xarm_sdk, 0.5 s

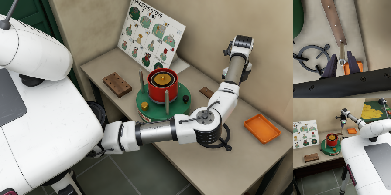R 854 -44 930, 0 0 -100, 100 -3 0, 27. Base. Camera 152 -546 1773, 34 59 -73, 82 -56 -8
arm.set_servo_cartesian([853.7, -44.1, 930.5, 179.9, -0.1, 88.3])
arm.set_gripper_position(205)
base.move(0.0, 0.0, 0.0)

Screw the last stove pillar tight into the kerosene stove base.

arm.set_servo_cartesian([853.7, -44.1, 936.5, 179.9, -0.1, 88.3])
arm.set_gripper_position(58)
base.move(-0.2, 0.2, 0.0)
